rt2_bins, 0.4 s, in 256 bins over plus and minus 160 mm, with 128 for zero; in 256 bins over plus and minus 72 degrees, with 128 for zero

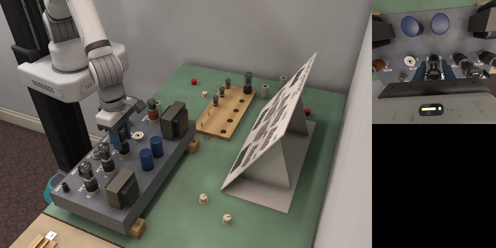R 533 -244 145, 1 0 -100, 16 -99 0, 40. Base. Camera 1132 -745 795, -47 63 -62, 83 56 -6

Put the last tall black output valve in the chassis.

0 128 129 170 128 128 128 152 128 128 128
